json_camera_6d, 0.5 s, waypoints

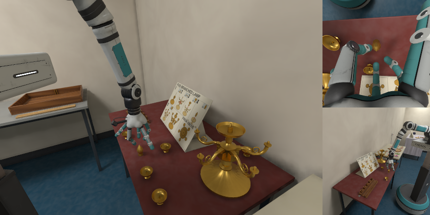R -115 160 778, 6 92 40, 53 -37 76, 44, tips 0 -30 147, 113 -37 129, 17 24 146, -18 24 147, -113 -36 130. Base. Camera 544, -7 -92 -40
{"arm": {"position": [-0.115, 0.160, 0.778], "rotation": [-0.845, -0.161, 0.509, 0.530, -0.368, 0.764], "gripper": 0.044, "thumb": [0.000, -0.030, 0.147], "index": [0.113, -0.037, 0.129], "middle": [0.017, 0.024, 0.146], "ring": [-0.018, 0.024, 0.147], "little": [-0.113, -0.036, 0.130]}, "base": [0.000, 0.000, 0.000]}

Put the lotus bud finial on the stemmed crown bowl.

{"arm": {"position": [-0.110, 0.219, 0.804], "rotation": [-0.845, -0.160, 0.510, 0.530, -0.371, 0.762], "gripper": 0.043, "thumb": [0.000, -0.030, 0.147], "index": [0.112, -0.037, 0.129], "middle": [0.017, 0.024, 0.146], "ring": [-0.018, 0.024, 0.146], "little": [-0.112, -0.036, 0.130]}, "base": [0.000, 0.000, 0.000]}
